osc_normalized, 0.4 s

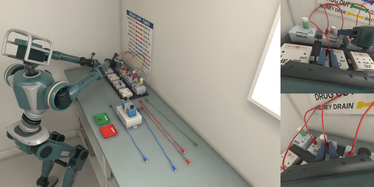R 804 -78 85, 90 7 -44, 8 -100 0, 13. L 740 38 62, 75 -56 -35, -60 -80 1, 13. Base. Camera -626 -1203 973, 71 45 -55, 54 -84 2

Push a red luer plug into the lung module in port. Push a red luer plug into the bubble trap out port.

[-0.001, 0.006, -0.167, -0.022, 0.113, -0.004, 1.00, -0.014, -0.001, -0.178, 0.072, 0.099, 0.002, 1.00, 0.000, 0.000, 0.000]
